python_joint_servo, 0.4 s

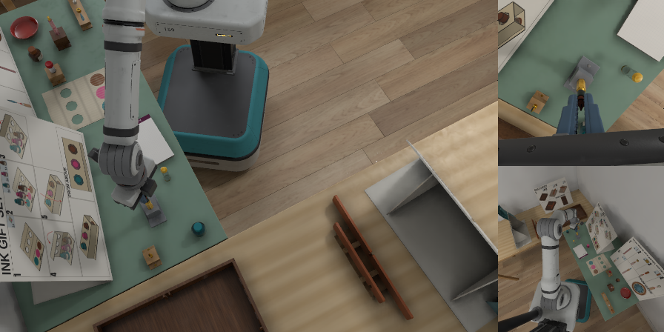R joints 0 45 84 0 51 -74, 680 1 124, 0 0 -100, -96 27 0, 8. Torso joints 502. Base. Camera 1018 297 1206, -38 -5 -92, -13 99 0
arm.servo_j([-0.003, 0.778, 1.471, -0.003, 0.892, -1.288])
arm.gripper.move(0.008)
torso.move(0.502)
base.move(0.000, 0.000, 0.000)

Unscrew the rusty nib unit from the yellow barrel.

arm.servo_j([-0.003, 0.778, 1.471, -0.003, 0.891, -2.147])
arm.gripper.move(0.000)
